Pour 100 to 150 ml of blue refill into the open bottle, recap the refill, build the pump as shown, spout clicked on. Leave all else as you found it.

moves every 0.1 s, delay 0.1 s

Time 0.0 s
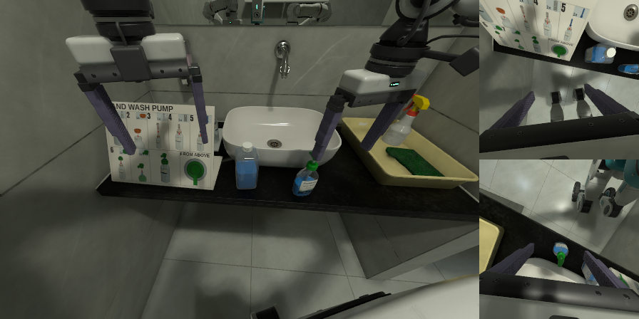C542 R561562325500600500403500475128e616497273 L465550316500600500597500525129e411494265

hold
B499500496
B498500485
B496500470
R501500500 L501500500 B494500455
R502500499 L502500500 B492500444
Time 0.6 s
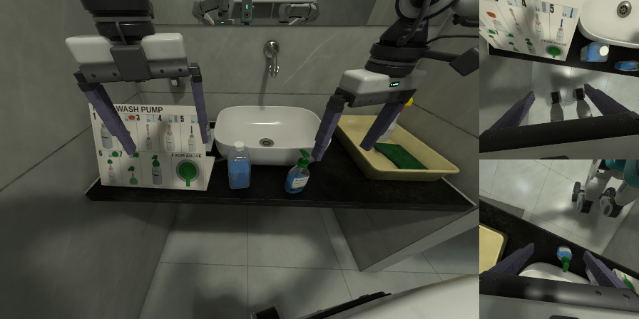C542 R561562324500600500403500475128e616497273 L465550316500600500597500525129e411494265

B491501436
B491501432
B491501430
B491500432
B492500437
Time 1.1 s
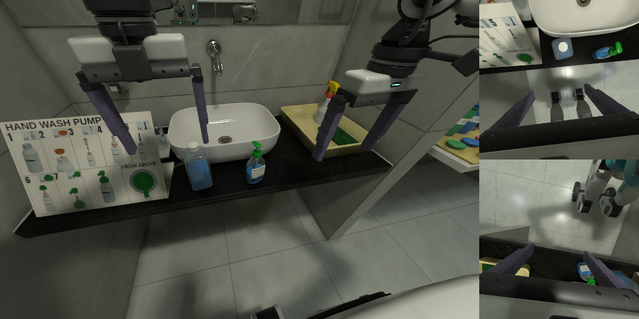C542 R561562324500600500403500475128e614497276 L465550316500600500597500525129e410494264

B493501446
B494501458
B496500472
R499500501 L499500500 B498500486
hold
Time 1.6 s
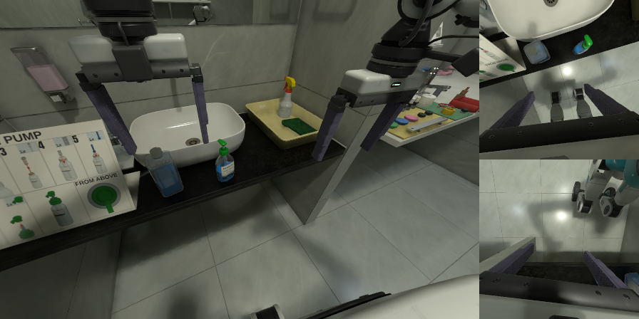C541 R561562324500600500403500475128e616497273 L465550316500600500597500525129e411494265

L498500500
hold
R500500500
hold
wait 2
R499500500500500501500
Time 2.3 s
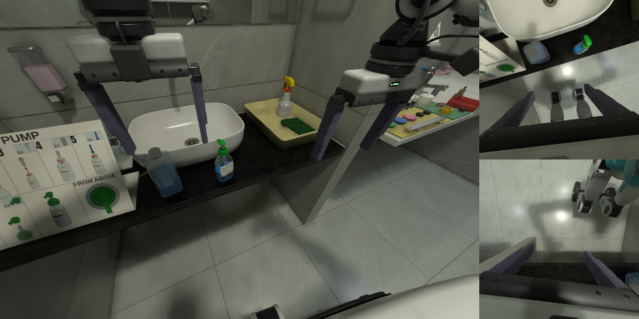C542 R561562325500600500403500475128e616497273 L465550316500600500597500525129e411494266

R497500501501500503500
R494500501501501505500
R491500502501502508500e506505495
R488499503502502511500e509507493
R485497503503502513500e511511493
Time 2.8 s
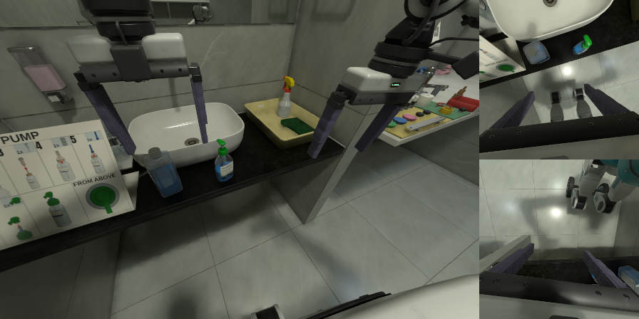C542 R559562325492600502403493477128e618498272 L465550316500600500597500525129e411494265

R482496504503502515500e512514493
R479493505504503518500e513517492
R476490506504504520500e515520491
R473485507504504523500e515524492
R472481508504505525500e514527492
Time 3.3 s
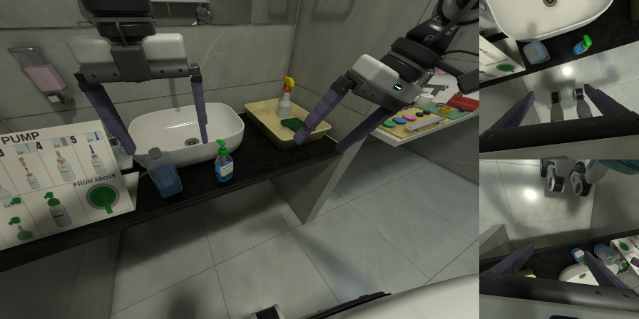C541 R546558328459590510410461481128e624507267 L465550316500600500597500525129e411494266

R472477509504506527500e514531492
R472473510503506529500e513534493
R475470511500507530500e510536497
R478471513497509531500e508541499
R480474514493509531500e506545501
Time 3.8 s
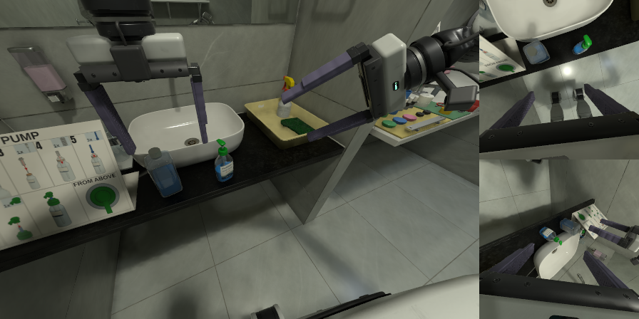C542 R532543334420556522441420488128e631523264 L465550316500600500597500525129e411494265

R482480515489509531500e502548506
R484489517483509530500e498547507
R481497515480506528500e493545511
R478506514477504524500e489543514
R473510512475502522500e485538517
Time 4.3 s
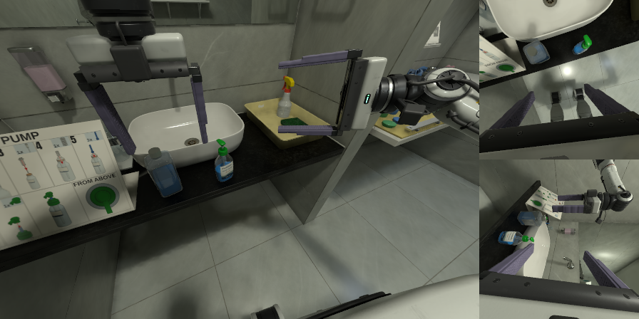C542 R521537342404513526493402521128e631548267 L465550316500600500597500525129e411494265

R467513509474500520500e482535519
R460514504473498519500e479533520
R453514499473496518500e475531522
R447514493473494516500e471527524
R442514486472491513500
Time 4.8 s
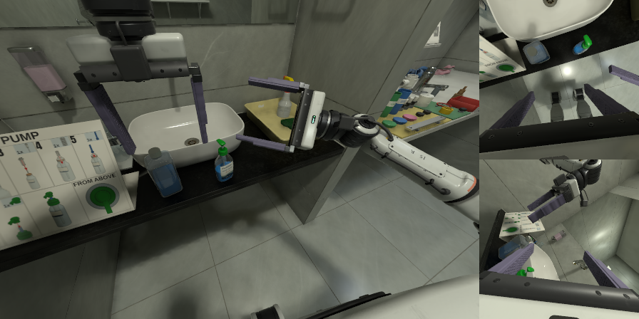C542 R499544345403488522524429566128e620568279 L465550316500600500597500525129e411494266

R437513478472490510500
R433513471474489508500
R431511464474488506500e459508529
R431507459474488504500
R433503457474490502500
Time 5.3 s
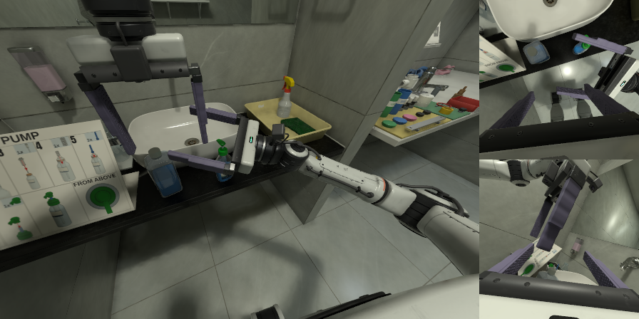C542 R466550332403479511517472594128e599578294 L465550316500600500597500525129e411494265

R437500459474494500500
R445499465475498498500
R457501475478502495500
R468505483481505493500
R476510488484508492500
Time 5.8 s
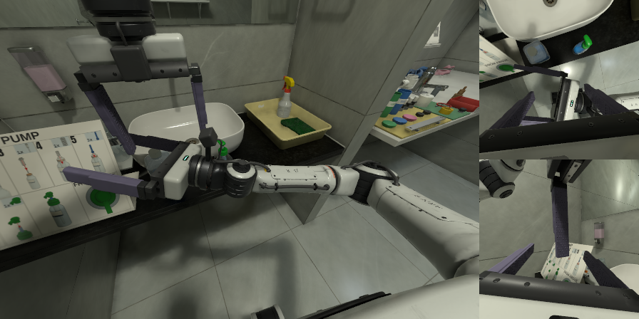C542 R432550311402486513510522597128e574572309 L465550316500600500597500525129e411494266

R482515491486509491500e470473513
R489520492488510489500e474470512
R495523494491511488500e473472508
R500526496493512487500e474473506
R505527499495512487500e476473504
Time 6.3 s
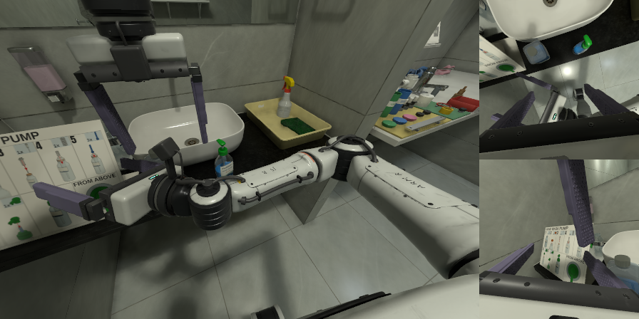C542 R424561306406509532533539586128e558558316 L465550316500600500597500525129e411494266

R510527501497512487500e479473503
R515525502499512488500e480475501
R518523504501512488500e480477499
R521521506502512488500e481476498
R523517508504512489500e482478497
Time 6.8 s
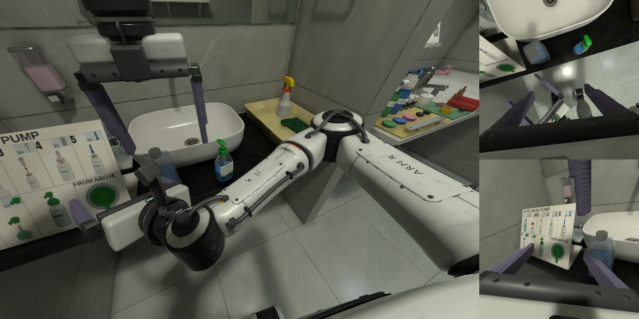C542 R431573307419529551558532575128e546545317 L465550316500600500597500525129e411494266

R523513509505512490500e484481496 Le500499500
R523510509505511491500e485483496
R523507509505510492500e486484495
R521504509505509493500e489485496
R519502508505508494500e490487496
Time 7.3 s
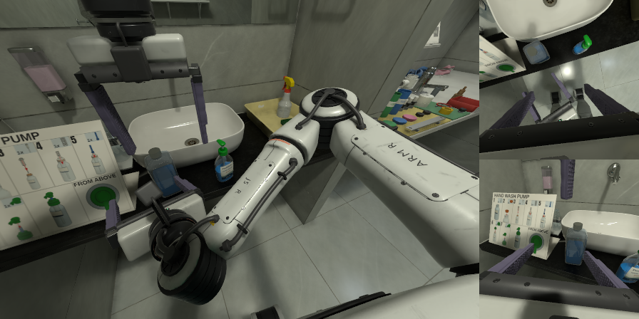C542 R445581312439536570578513561128e538534315 L465550316500600500597500525129e411494265

R517501507505507495500e491491496
R515500506505506495500e493493497
R511499505504504496500e496494498
R508499503502503498500e498495499
R505499502501502499500
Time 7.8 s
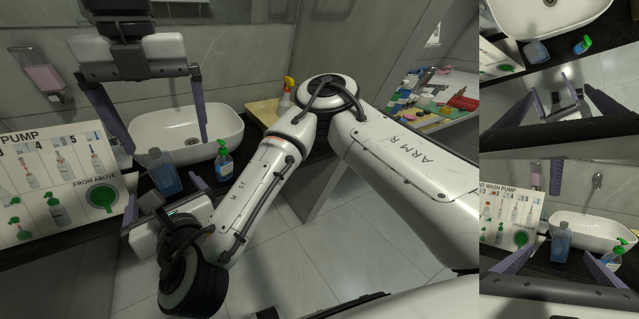C542 R453580315450535579585501553128e534529313 L465549316500600500597500525129e411494265

hold
hold
R496507506500500500472
R492515514
R486526524
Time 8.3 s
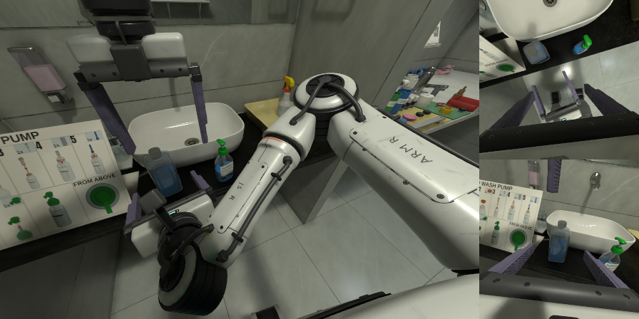C541 R453582318451535580585500552128e534529313 L465549316500600500597500525129e411494266

R481534532
R478534535500500500500
R478528536
R478518535
R480509533
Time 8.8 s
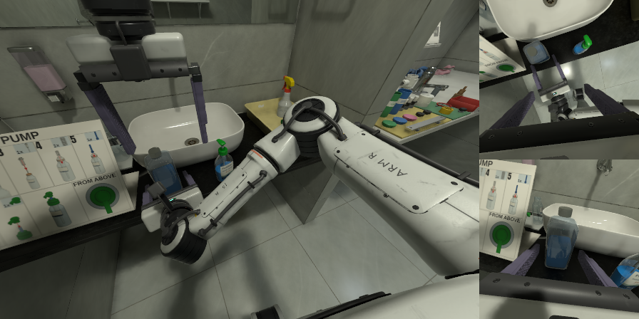C542 R442598336452534581586500551100e532538313 L465549316500600500597500525129e411494265

R483505527e496500498
R487502520
R491500512
R495500507
hold
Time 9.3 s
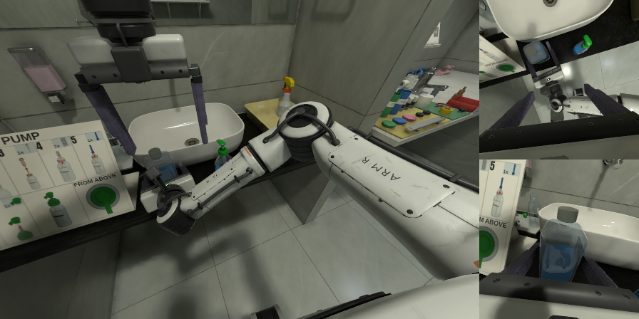C542 R435601347452534580586500552100e530540312 L465550316500600500597500525129e411494266

hold
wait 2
R500500500500500500460 L500500500500500500460
R500500500500500500460 L500500500500500500460
R500500500500500500460 L500500500500500500460
hold
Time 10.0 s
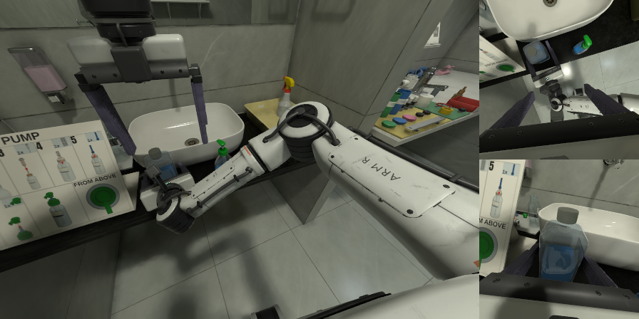C542 R434601348451534580585500552090e530540312 L465550316500600500597500525129e411494265

R500500500500500500460 L500500500500500500460
R500500500500500500490 L500500500500500500460
R500500500500500500490 L500500500500500500464
R500500500500500500490
hold
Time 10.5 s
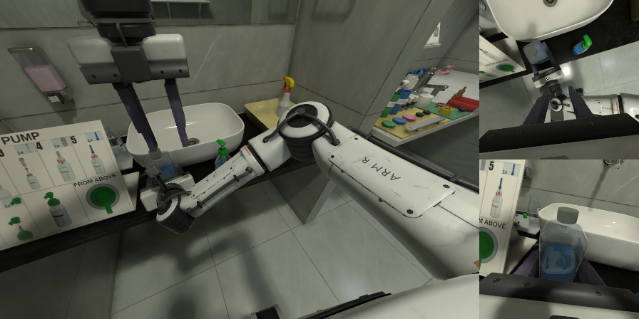C542 R434601348451534580585500552072e530540312 L465550316500600500597500525049e411494265

hold
R500499499 L497500499500501500500
R501496497 L490500496500504500500
R499491490500499500500 L480500492500508500500
R495485480501498501500 L468500488500512500500
R489482466501494500500 L459500484500515500500
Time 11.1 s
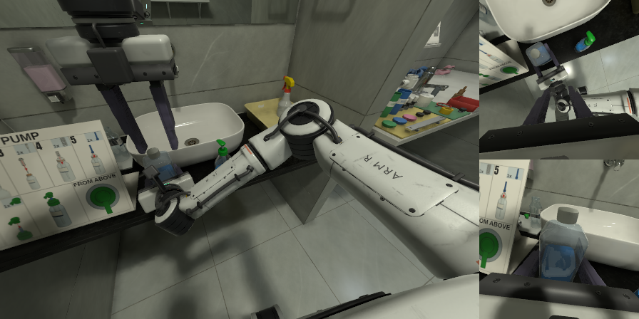C542 R434598345450535580585500553072e530539312 L458550314500600500599500516049e406495263

R483483454500487500500 L454501481500518500500
R476484449500479500500 L451503481500519500500e465513473
R470487447500474500500 L451505481499519500500e467514471
R467490448500472500500 L453505481499518501500e471515472
R468494449500472500500 L457505483500516501500e476515474
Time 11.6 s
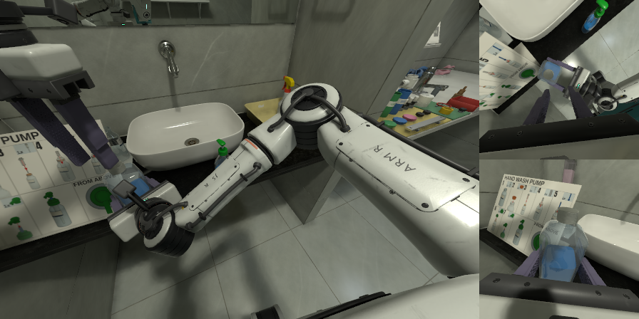C542 R422590319426535558562500579072e529532312 L432552304501600500598499482049e386502250

R474497457500476500500 L465504487500513501500e482513479
R481498470500483500500 L476502491500509501500e489508486
R489499484500490500500 L487501495499505501500
R496499494
hold
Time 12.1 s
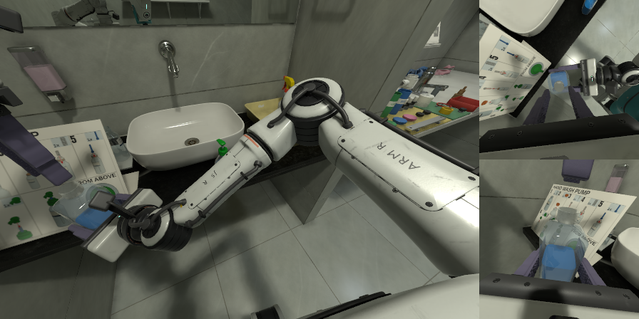C542 R411589302412535531533500594072e529530312 L418553299500600500593500464049e377508240

L501500499500500500500
L500500499
hold
L500502500500500500497
L501506500
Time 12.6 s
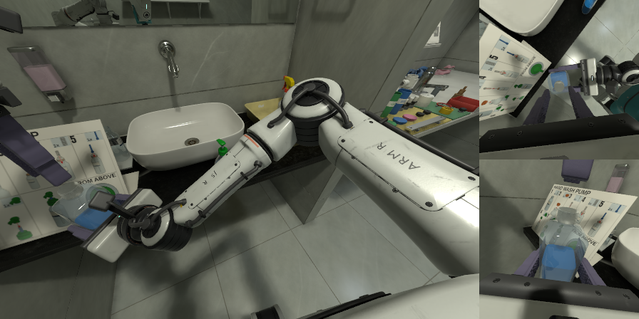C542 R411589302411535531533500594072e529530312 L418553299500600500593500464049e377508240

L501512500
L501517501
L500519501
L500518500
L500514500
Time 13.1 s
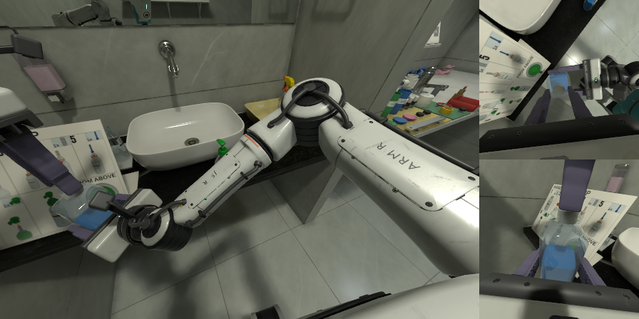C542 R411589302411535531533500594072e529530312 L418560299500600500593500464046e376511240

L500508500
L500504500
hold
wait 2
L500500499500500500460
L500500500500500500460
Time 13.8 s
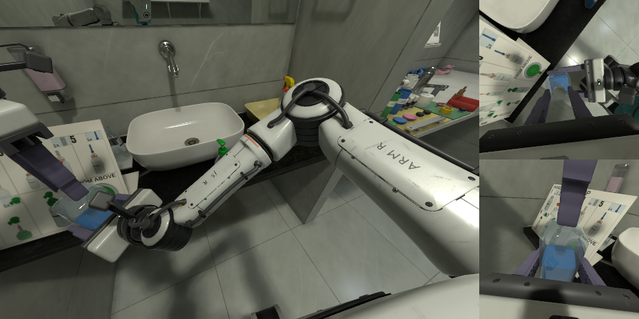C542 R411589302411535531533500594072e529530312 L418564299500600500593500464046e375513240

L501499500500500500460
hold
L500500500500500500490
L500500500500500500490
L500500500500496500490
